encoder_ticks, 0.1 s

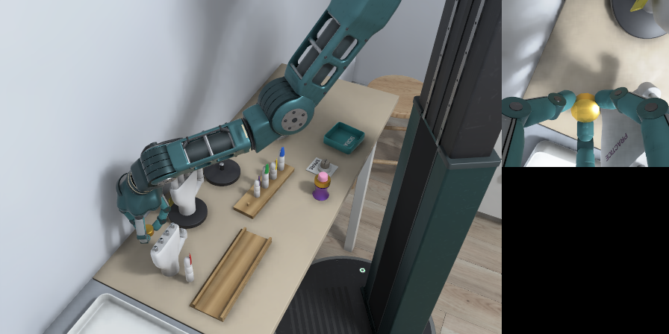R joints -15 27 54 -34 -56 -120, 568 73 82, 0 0 -100, -85 53 0, 24, tips 0 -20 152, 18 10 152, -18 10 152. Torso joints 820. Base. Camera 395 846 997, -6 -72 -69, -100 8 0
1883,2361,2658,1657,1408,682,24,0,-20,152,18,10,152,-18,10,152,820,0,0,2048

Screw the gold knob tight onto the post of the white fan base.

1878,2336,2768,1683,1335,632,10,0,-12,148,6,4,146,-6,3,146,820,0,0,2048
